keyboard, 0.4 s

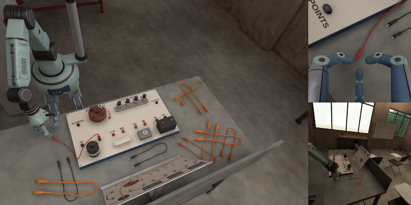R -434 989 533, 30 94 -18, -51 -1 -86, 29, tips 0 -23 133, 20 11 133, -19 11 133. Base. Camera 1047, 8 79 61, 99 -10 0

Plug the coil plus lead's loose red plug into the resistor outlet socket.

> d11 f33 s10 i7 q1 j11
